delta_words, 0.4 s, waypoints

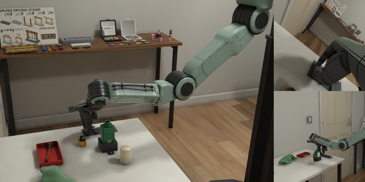R -190 661 1254, 0 99 14, -38 -13 92, 6, tips 19 37 148, 22 71 149, 8 52 81, -13 48 72. Camera 685, 1 37 93, 100 -2 0

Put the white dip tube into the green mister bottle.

R down 8 away 2 cw 2 open 4t501497501i500503500m500500501r500500500
